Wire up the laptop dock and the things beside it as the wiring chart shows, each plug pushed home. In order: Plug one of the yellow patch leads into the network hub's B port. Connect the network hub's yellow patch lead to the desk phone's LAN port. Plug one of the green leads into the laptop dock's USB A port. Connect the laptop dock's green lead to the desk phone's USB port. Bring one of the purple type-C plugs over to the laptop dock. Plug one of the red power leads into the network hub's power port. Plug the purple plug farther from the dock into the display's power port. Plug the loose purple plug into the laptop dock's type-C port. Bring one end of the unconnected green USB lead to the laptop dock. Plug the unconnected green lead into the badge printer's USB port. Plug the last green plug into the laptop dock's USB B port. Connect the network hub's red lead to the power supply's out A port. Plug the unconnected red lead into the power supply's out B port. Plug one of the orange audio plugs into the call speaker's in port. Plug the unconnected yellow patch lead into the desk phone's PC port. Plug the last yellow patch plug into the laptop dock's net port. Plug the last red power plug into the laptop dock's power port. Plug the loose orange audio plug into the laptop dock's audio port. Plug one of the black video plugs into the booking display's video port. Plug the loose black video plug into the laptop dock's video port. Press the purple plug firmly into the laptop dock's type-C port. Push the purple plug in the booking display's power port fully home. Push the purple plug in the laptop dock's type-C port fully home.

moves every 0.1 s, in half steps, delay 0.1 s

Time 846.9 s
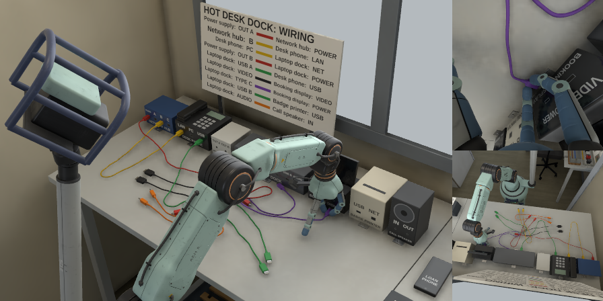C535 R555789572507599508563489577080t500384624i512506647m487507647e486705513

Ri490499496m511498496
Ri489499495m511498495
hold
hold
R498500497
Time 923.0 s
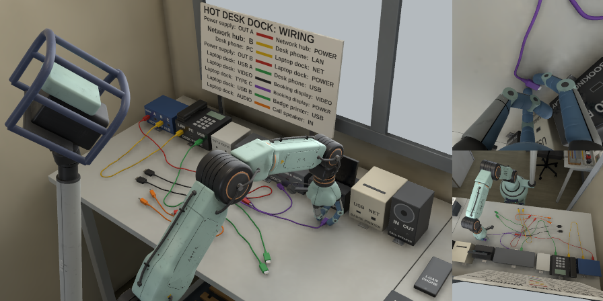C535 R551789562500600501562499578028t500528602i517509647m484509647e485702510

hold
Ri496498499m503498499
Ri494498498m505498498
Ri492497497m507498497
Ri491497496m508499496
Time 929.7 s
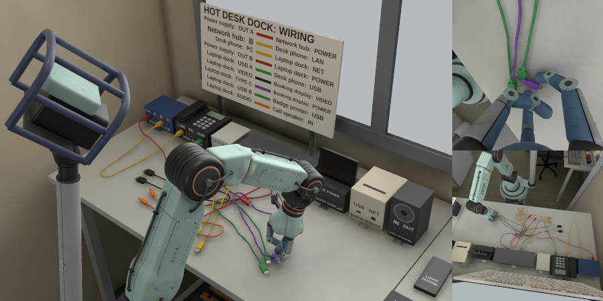C535 R513787532466594493593533481034t500528602i521511647m480512647e471686495

Ri496499500m503498500
hold
Rm501499500
hold
hold
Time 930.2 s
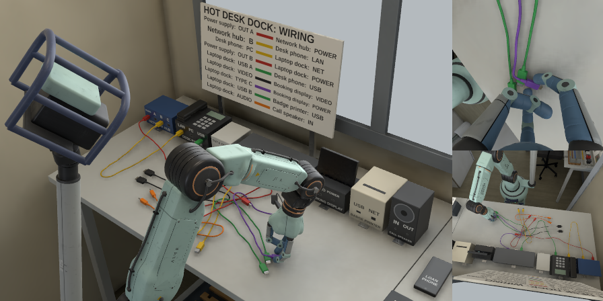C535 R513787532466594493593533481029t500528602i517510647m483510647e471686495

hold
hold
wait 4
R500500500501498497500
R497500499502496492500
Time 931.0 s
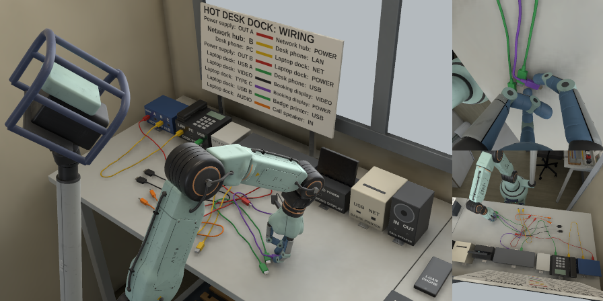C535 R513787532466594493593532481029t500528602i517510647m483510647e471686495

R497500499502494487500
R497500499501492486500
R497498499501492486500
R495500499504494486500
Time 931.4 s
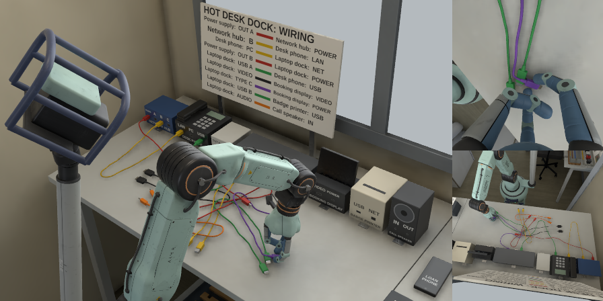C535 R513787531475597493596524486029t500528602i517510647m483510647e467684494

R496500500504494486500
R497500499501492486500
R497498499501492486500
R495500499502494487500
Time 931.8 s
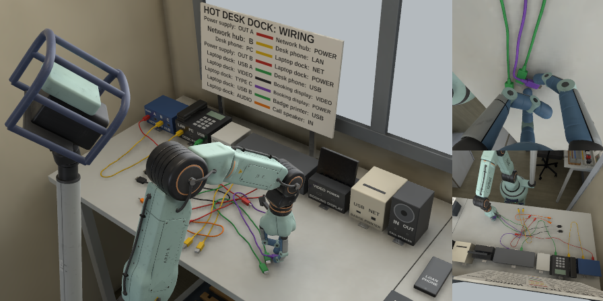C535 R512787531486599493599514492028t500528602i517510647m483510647e462681491

R495500499504494486500
R497500499503492485500
R497500499501492486500
R497500499502494487500
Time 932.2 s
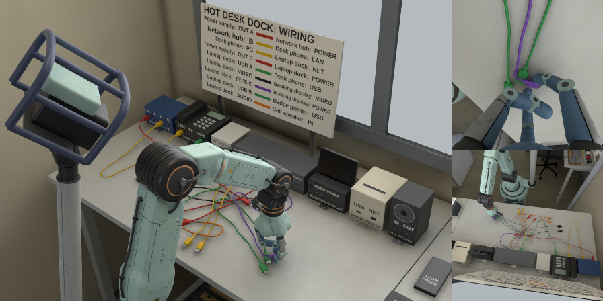C535 R512787531497600495600503497029t500528602i517510647m483510647e457679488

R497500499503494489500
R497504499
R500504500499500498500
R500506500
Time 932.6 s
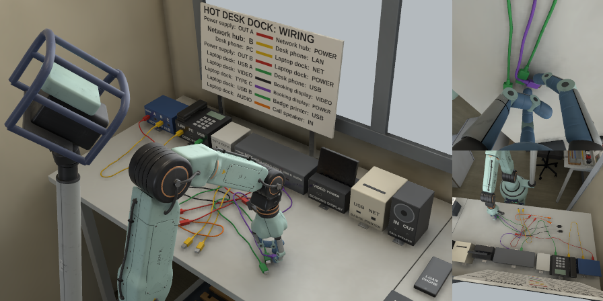C535 R512788531503600496600497501028t500528602i517510647m483510647e455678486

R500504500
hold
hold
hold
hold
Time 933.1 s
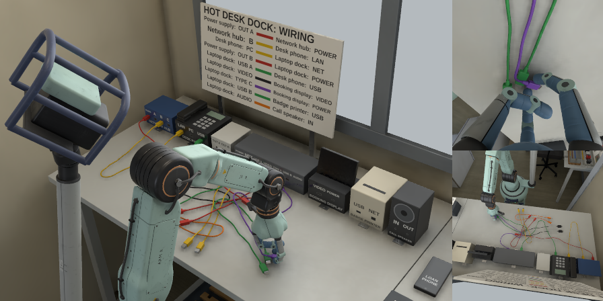C535 R512788531503600495600497500029t500528602i517510647m483510647e455678486

hold
hold
R499500498502500499500
hold
hold
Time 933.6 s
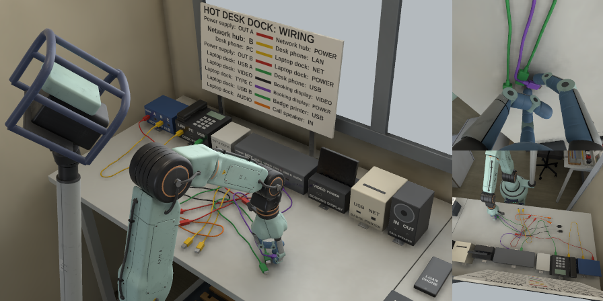C535 R512788531504600496600496500029t500528602i517510647m483510647e455678486

hold
hold
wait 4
R500502500
hold
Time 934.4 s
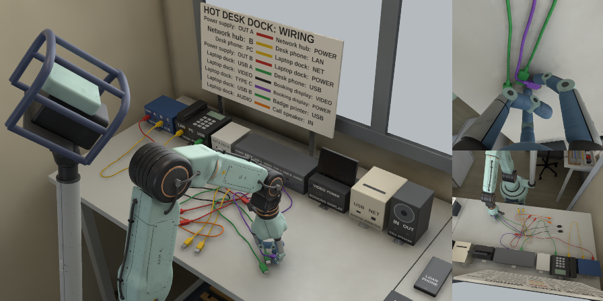C535 R512788531504600496600496500029t500528602i517510647m483510647e454678486

hold
hold
hold
Ri492495500m508495500
hold
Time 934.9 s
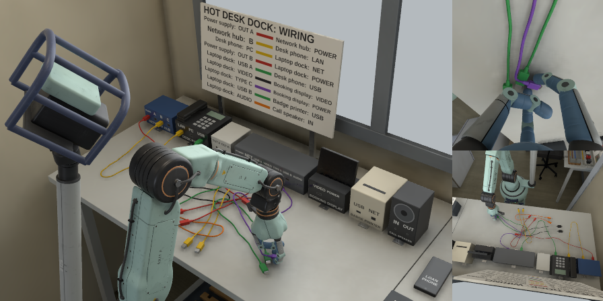C535 R512789531504600496600496500028t500528602i517510647m483509647e455678486

hold
Ri492496499m508497499
Ri489496497m511496497
R500502500i486495495m515496495
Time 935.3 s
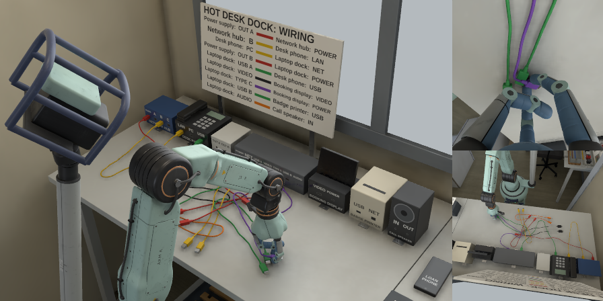C535 R512788531504600496600496500021t500528602i512506648m487505649e455678486

Ri483495493m518496492
Ri481496490m521497489
Ri480497489m521499489
hold
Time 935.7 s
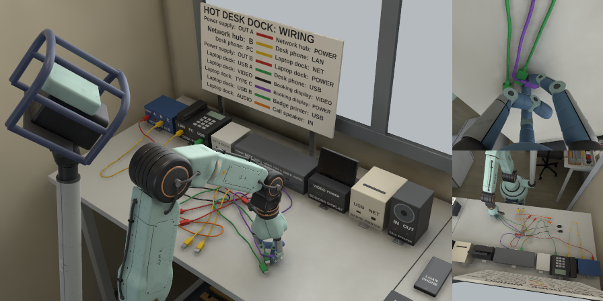C535 R512788531504600496600496500019t500528602i512504648m488504649e454678486

hold
hold
R501496502
R505490504
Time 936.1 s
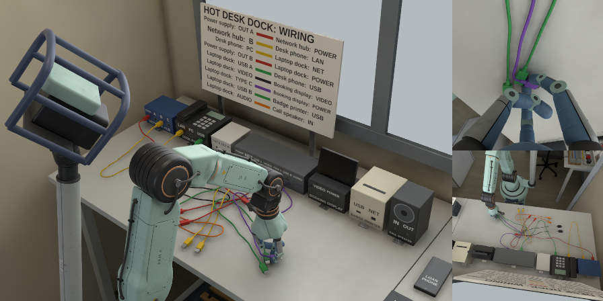C535 R512788531504600496600496500019t500528602i512504648m488504648e455678486

R512486512
R520486518
R530486529500496500500
R537488536502492499500
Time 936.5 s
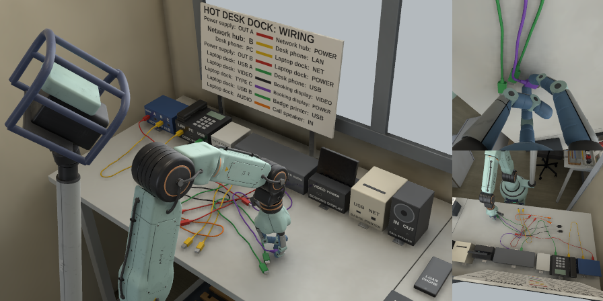C535 R515785534504600496600496501019t500528602i512504648m488504648e456678487

R538492538502486496500
R537494536501476495500
R537494536503470494500
R538494533503468494500
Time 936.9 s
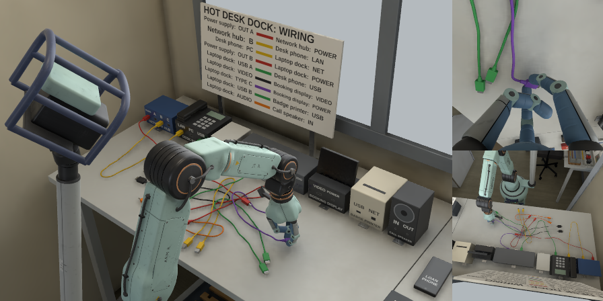C535 R524784542507600498599494515019t500528602i512504648m488505648e461681492

R536494530503466494500
R534496531505464493500
R534496531506464494500
R536496530506464494500
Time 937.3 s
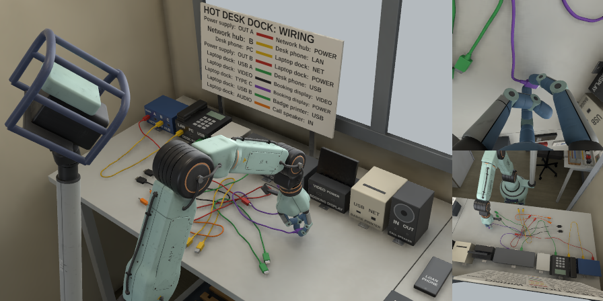C535 R532783549511599503591489540019t500528602i512504648m488505648e465684495

R537496532506464494500
R535496533506464494500
R536498534506468494500
R539498535507472496500
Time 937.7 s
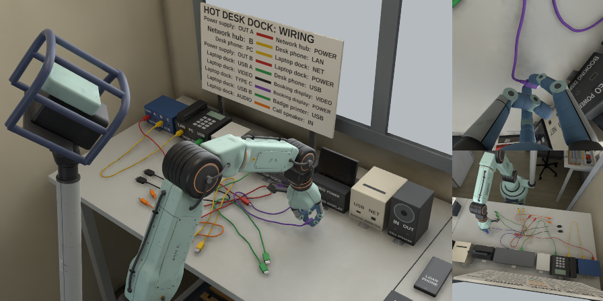C535 R540782557513599510576483563019t500528602i512504648m488505648e469687498

R541500539505478497500
R539500540503486498500
R534500538
R531502537
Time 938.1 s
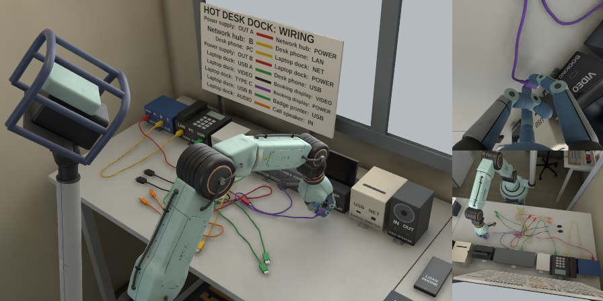C535 R549781565513598515566480572019t500528602i512504648m488505648e476692503

R526504533
R519504524
R512500516
R508500509
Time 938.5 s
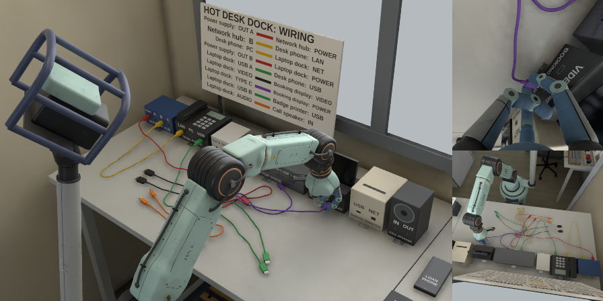C535 R554782571513598515566480572019t500528602i512504648m488505648e481698508

hold
hold
R500498500
hold
hold
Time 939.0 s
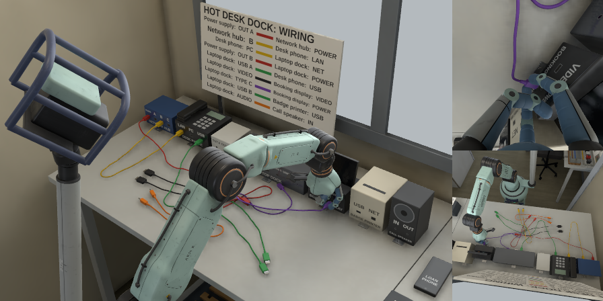C535 R555782572513598516566480572019t500528602i512504648m488505648e482699509

R500500500501500497500
R500500500502502496500
R500500500504502495500
R501500502504502495500
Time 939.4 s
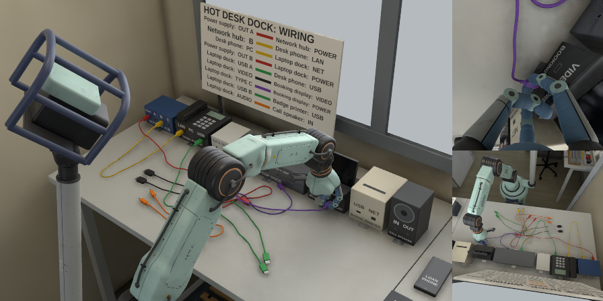C535 R555782572515597517566478571019t500528602i512504648m488505648e481698508

R501500502501504495500
R500500500501504495500
hold
R500500500
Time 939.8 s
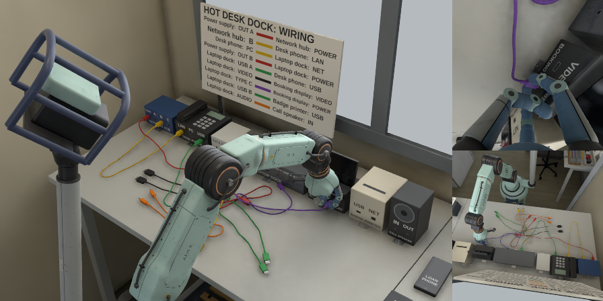C535 R555782573519596518567474569019t500528602i512504648m488505648e480697508

hold
hold
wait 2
R499498503
hold
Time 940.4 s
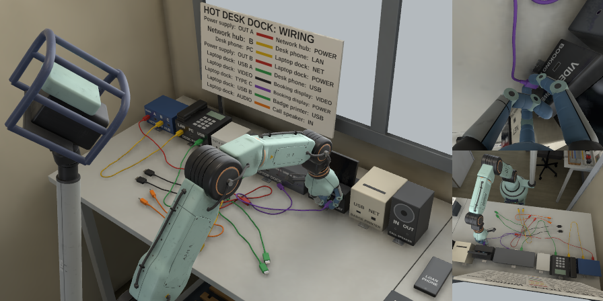C535 R555782573519596518567474569019t500528602i512504648m488505648e480696508

R501498502
R501500502
R502500503
hold
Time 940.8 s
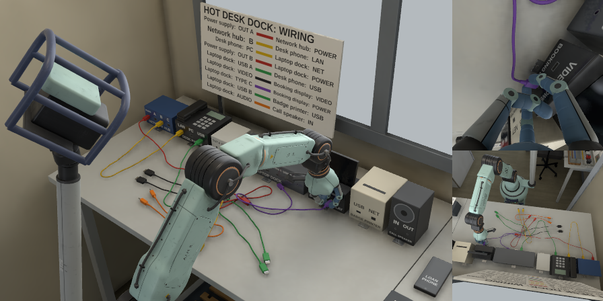C535 R555782573519597518567474570019t500528602i512504648m488505648e480697508

hold
R503500501
hold
R501500502
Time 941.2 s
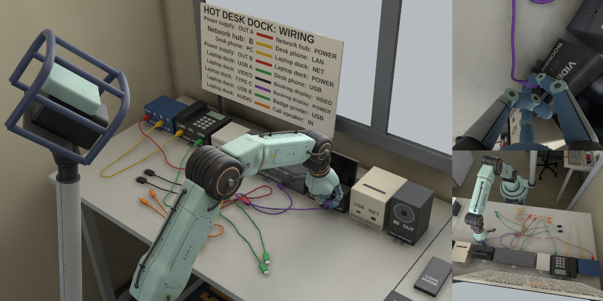C535 R555782573519597518567474570019t500528602i512503648m489504648e480697508

hold
hold
R503500501500496500500
R503500501500494500500
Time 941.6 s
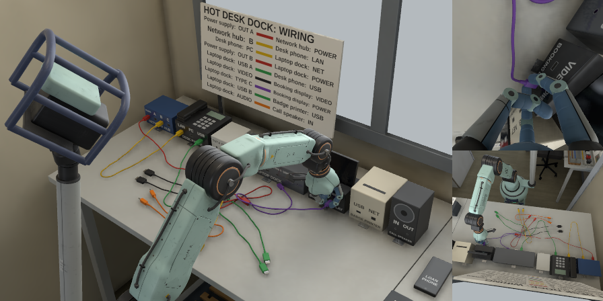C535 R555782573519597518567474570019t500528602i512503648m489504648e480697508

R503500501500494500500
R503502501500494500500
R503502501502500499500
R499500503502506499500
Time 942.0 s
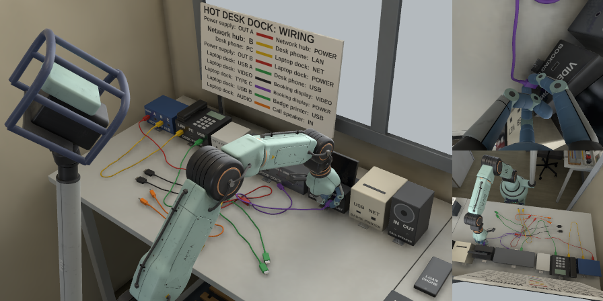C535 R556782573518597519564474573019t500528602i512503648m489504648e481697508

R498500504500508500500
R499500505500510500500
R500500504500510500500
R499500503500508500500
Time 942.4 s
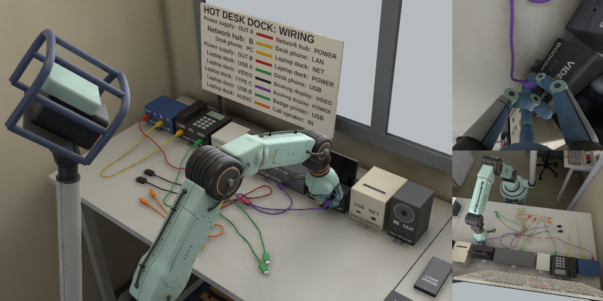C535 R555782574520596518568473568019t500528602i512503647m489504648e480697508

R499502503501502502500
R503500501500494500500
R504500500500490500500
R503500501500490500500
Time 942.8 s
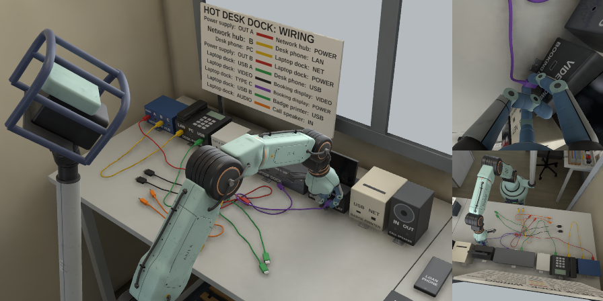C535 R555781574519596518568474569019t500528602i512502647m489504648e480697508

R504502500500492500500
R504502500500492500500
R502502503500498500500
R500502504500506500500
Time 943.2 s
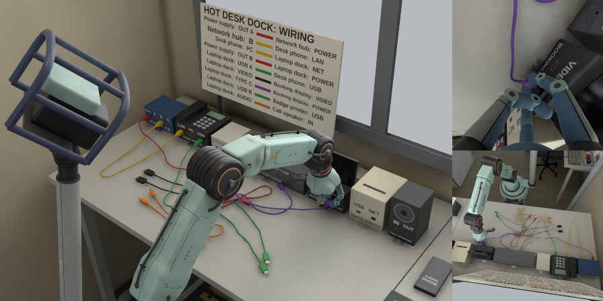C535 R556781573518597519564474572019t500528602i512502647m489503648e481697508

R500502504502508499500
R500500504502508499500
R498500504500510500500
R498502504500508500500
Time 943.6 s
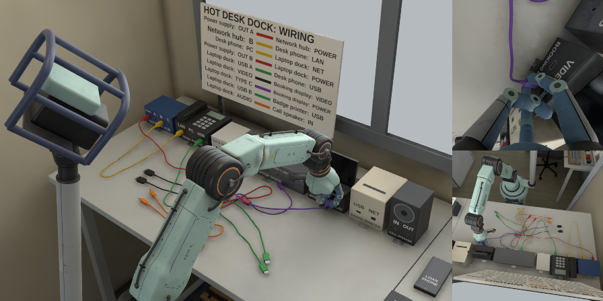C535 R556781574520596518568473568019t500528602i512502647m489503647e480697508

R499502503500502500500
R503500501500494500500
R504500500500492500500
R503502501500494500500
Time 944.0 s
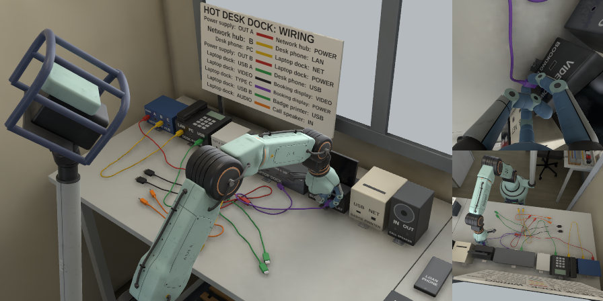C535 R556781574520596518568474569018t500528602i512502647m489503647e480697508

hold
hold
hold
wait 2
R501500502500498500500
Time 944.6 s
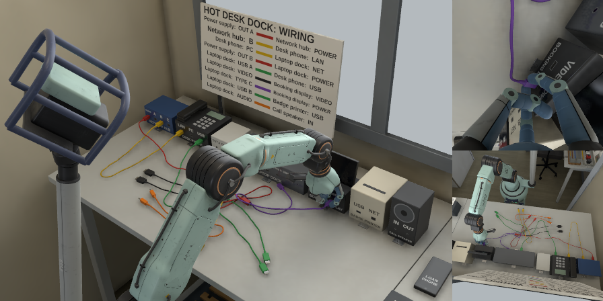C535 R556782574519596518567474570019t500528602i512502647m489503647e480697508

R503500501502496499500
R504502500502494499500
R503502501500494500500
R502502503500500500500
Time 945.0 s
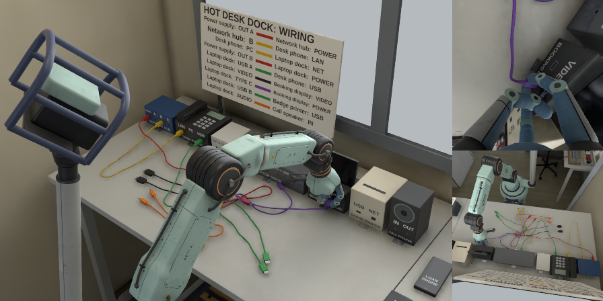C535 R556782574519596519564473572018t500528602i512502647m489503647e480697508

R502502503502506499500
R500502504502508499500
R499500505502508499500
R500500507502510499500
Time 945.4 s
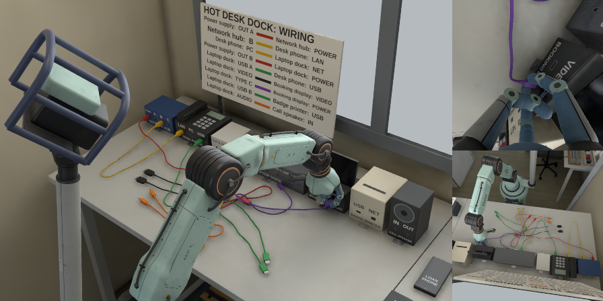C535 R556782574520596519567472569018t500528602i512502647m489503647e480697508

R501500506502508499500
R502502503502502499500
R504502502502494499500
R505500501502492499500
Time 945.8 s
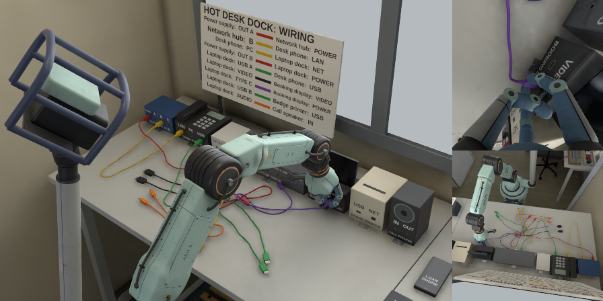C535 R556782574521596519569471567018t500528602i512501647m488502647e480697508

R505500501500492500500
R505502501500490500500
R505502501502492499500
R504502502502498499500
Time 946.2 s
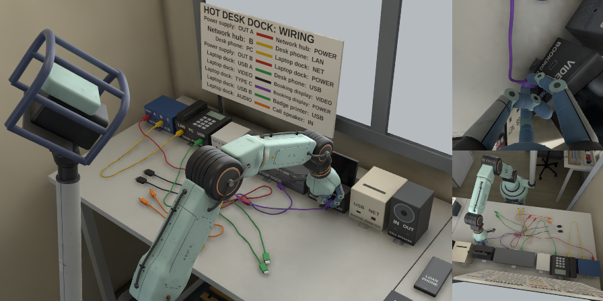C535 R556782574520596521564471571018t500528602i512500647m489502647e480697508

R500502504502506499500
R501502506502508499500
R501500506500508500500
R500500507500510500500
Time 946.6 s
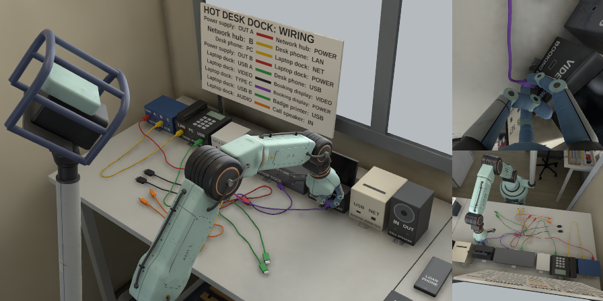C535 R556782574521596521566470569018t500528602i512500647m488502647e480697508

R499502505500508500500
R502502503502502499500
R504500502502494499500
R504500502500492500500
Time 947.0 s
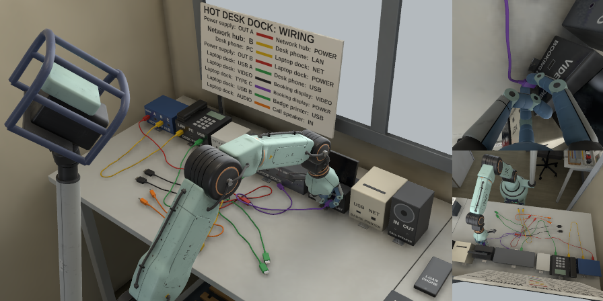C535 R556782574522595520569470566018t500528602i511500647m488502647e480697508

R505502501500492500500
R504502502500496500500
R502500503500502500500
hold
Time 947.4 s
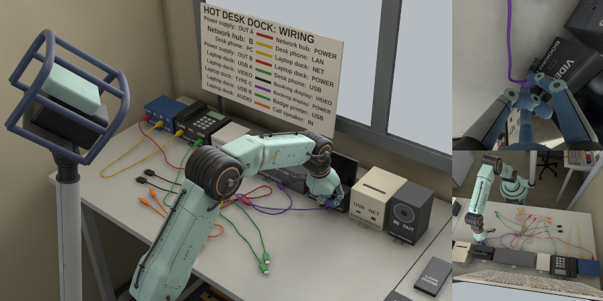C535 R556782574521596521566471569018t500528602i511500647m488502647e480697508

hold
hold
hold
R502502503502498499500
R502502503502496499500
